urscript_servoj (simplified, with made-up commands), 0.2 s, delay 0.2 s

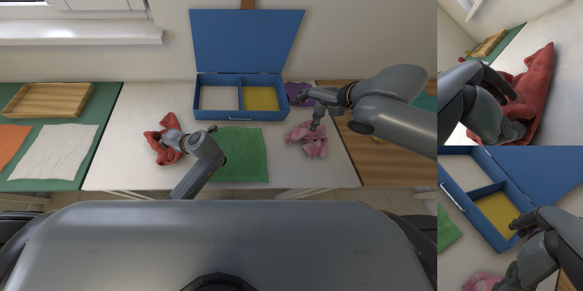R joints -42 92 30 144 63 -48 38, 437 -295 172, 0 0 -100, 96 27 0, 96, tips 17 -13 122, 29 106 123, 6 107 125, -18 107 121. L joints -10 7 -45 117 -57 -109 84, 392 170 39, 12 23 -97, -48 -84 -26, 38, tips 17 -19 124, 26 -73 125, 6 -75 125, -15 -72 122. Torso joints 616. Base. Head 0 63. Camera 113 0 571, 45 0 -89, 0 -100 0
right: servoj([-0.7335, 1.6141, 0.5241, 2.5056, 1.1038, -0.8356, 0.6716])
right: rq_move(0)
right: set_thumb([0.017, -0.013, 0.122])
right: set_index([0.029, 0.106, 0.123])
right: set_middle([0.006, 0.107, 0.125])
right: set_ring([-0.018, 0.107, 0.121])
left: servoj([-0.1727, 0.1149, -0.7792, 2.0371, -0.9866, -1.9027, 1.4722])
left: rq_move(154)
left: set_thumb([0.017, -0.019, 0.124])
left: set_index([0.026, -0.073, 0.125])
left: set_middle([0.006, -0.075, 0.125])
left: set_ring([-0.015, -0.072, 0.122])
set_torso([0.616])
set_base([0.000, 0.000, 0.0000])
set_head([-0.0017, 1.0989])

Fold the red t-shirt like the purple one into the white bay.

left: servoj([-0.1715, 0.1120, -0.7829, 2.0427, -0.9916, -1.9099, 1.4668])
left: rq_move(134)
left: set_thumb([0.017, -0.016, 0.124])
left: set_index([0.027, -0.078, 0.125])
left: set_middle([0.006, -0.077, 0.125])
left: set_ring([-0.016, -0.078, 0.121])
set_base([0.000, 0.000, 0.0003])
